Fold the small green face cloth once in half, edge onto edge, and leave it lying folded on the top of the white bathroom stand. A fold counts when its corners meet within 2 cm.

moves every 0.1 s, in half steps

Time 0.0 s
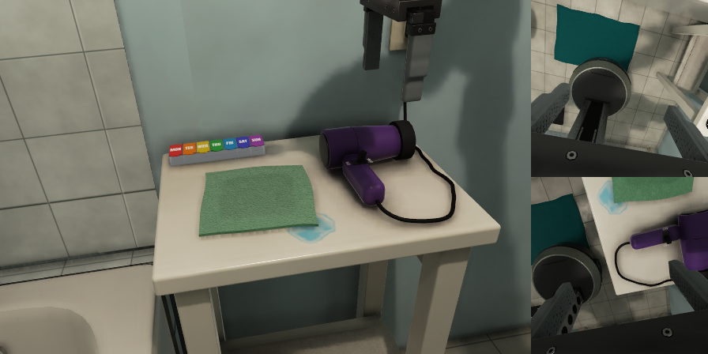C531 R536550375500600500484500599110e595469394 L530518259500600500484500599110e591446216

R500500500500500500460
R484510501500500500460e485494490
R457524501502502500460e458494481
R433542503502504500468e433504477
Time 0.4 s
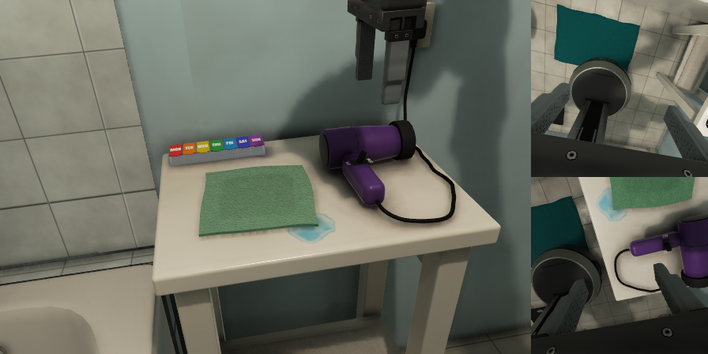C531 R531553375500600501485499599070e591468392 L531518259500600500484500599110e591446216

R416554505502504500500
R412562506504504501500
R412564506504504503500
R416568505504506503500
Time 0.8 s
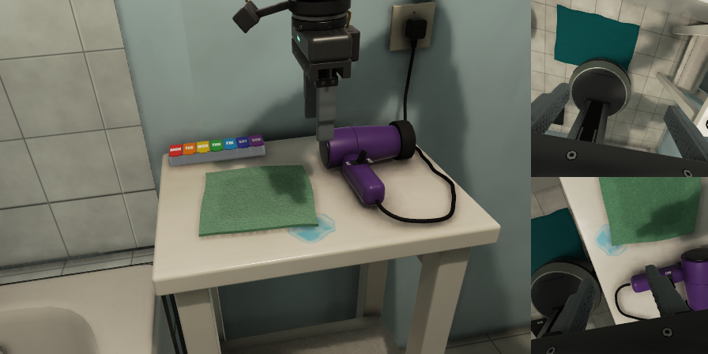C531 R513566376500600503488497599060e573472386 L530518259500600500484500599110e591446216

R418572505504506503500
R420576506504504503500 L500500498
R424580504504504503500
R441578503502504500500
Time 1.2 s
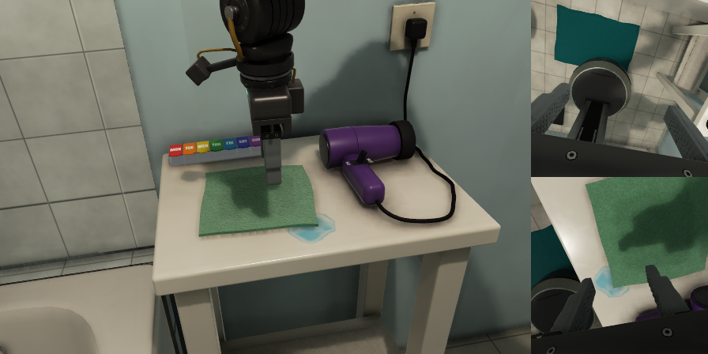C531 R497582377500600505491495599060e556482378 L530518259500600500484500599110e591446216

R461570502502504500500
R480546501502502502500
R494520501
hold
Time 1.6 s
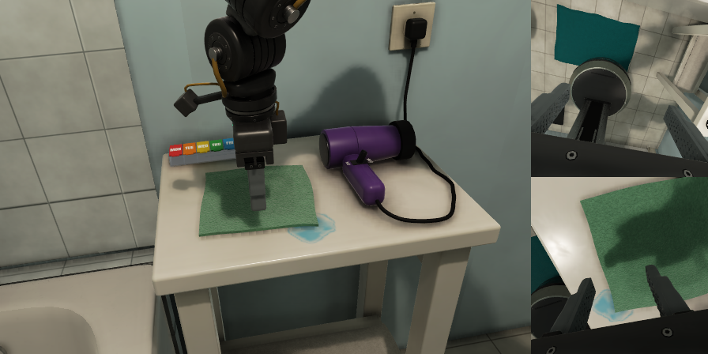C531 R493590378500600506493494600060e549489376 L530518259500600500484500599110e591446216

hold
hold
R498526498
R501550496
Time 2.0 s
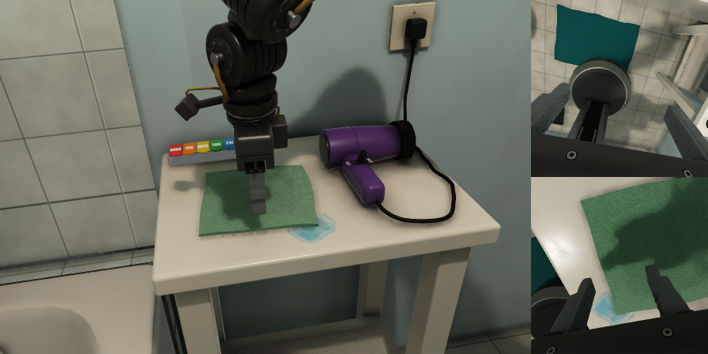C531 R493594377500600506493494600060e548490376 L530518259500600500484500599110e591446216

R502558498
R500548500
R500536500
R500524500500500500488
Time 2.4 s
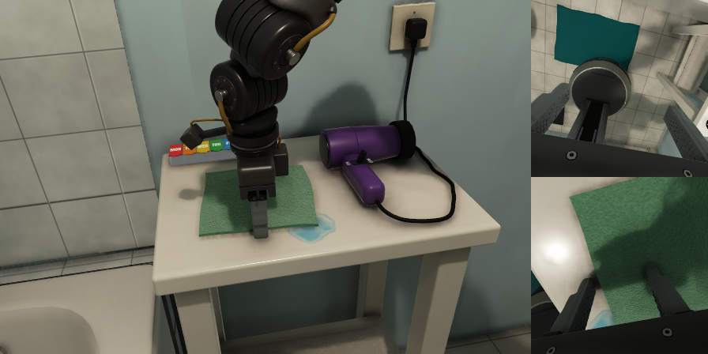C531 R493603377500600506493494600060e546496376 L530518259500600500484500599110e591446216

R499510504
R500510510500500500476
R499508518
R499508518500500500490
